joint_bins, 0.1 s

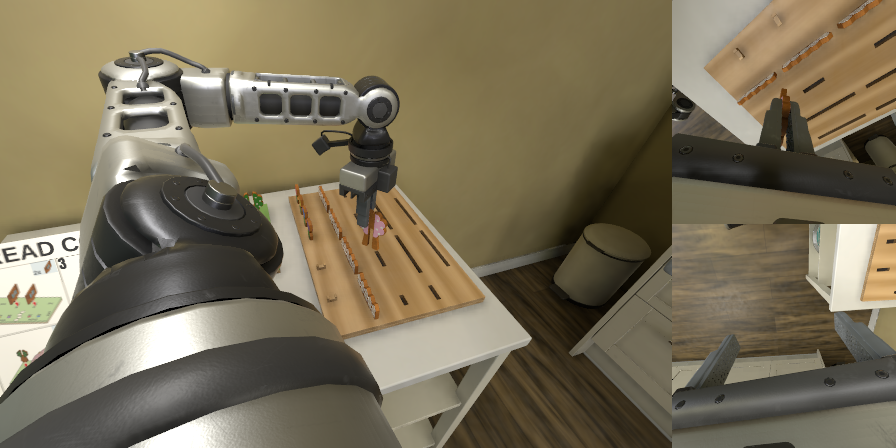R joints 115 5 -89 81 114 -97 77, 401 46 347, 0 0 -100, 0 100 0, 110. L joints 56 97 -59 113 92 -85 -42, 321 452 177, 0 0 -100, 86 51 0, 7. Torso joints 406. Base. Head 64 39. Camera 77 77 520, 34 70 -63, 90 -44 0

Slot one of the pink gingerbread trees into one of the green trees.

128 128 128 128 128 128 128 255 131 139 122 130 131 132 135 0 128 128 128 128 128 128
